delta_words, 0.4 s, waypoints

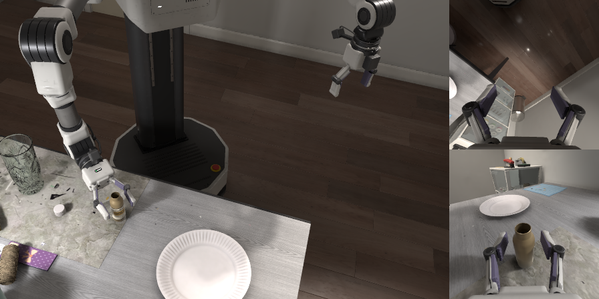R -212 882 650, 60 26 -76, -78 0 -62, 62. L 379 655 902, 0 100 0, 88 0 47, 96. Camera 939, 5 71 71, 100 -7 0

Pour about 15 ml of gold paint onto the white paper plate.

R right 0 tipaway 0 close 60 L right 0 tipaway 0
